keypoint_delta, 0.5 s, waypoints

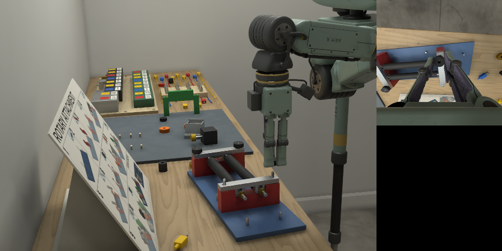R 153 368 995, 0 100 0, 17 0 -99, 23. Base. Camera 483, -1 29 96, 100 5 0

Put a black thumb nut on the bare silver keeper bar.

R500508496501500494499500506
